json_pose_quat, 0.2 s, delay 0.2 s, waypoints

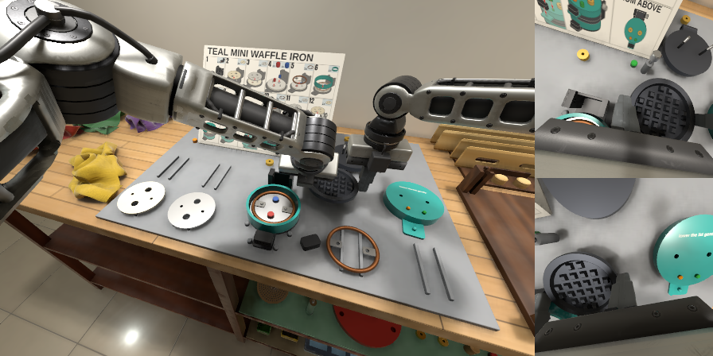R 489 -219 58, -1 -2 -100, -20 -98 2, 0. L 516 -82 63, 57 -9 -82, -18 -98 -2, 0. Base. Head 1 42. Camera 124 1 407, 74 1 -67, 2 -100 0
{"right": {"position": [0.489, -0.219, 0.058], "rotation": [0.009, 0.995, -0.102, -0.003], "gripper": 0.000}, "left": {"position": [0.516, -0.082, 0.063], "rotation": [0.019, 0.949, -0.090, 0.300], "gripper": 0.000}, "base": [0.000, 0.000, 0.000], "head": [0.018, 0.733]}

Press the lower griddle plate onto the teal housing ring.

{"right": {"position": [0.481, -0.195, 0.090], "rotation": [0.002, 0.995, -0.099, 0.004]}, "left": {"position": [0.505, -0.068, 0.093], "rotation": [0.030, 0.950, -0.090, 0.296]}}
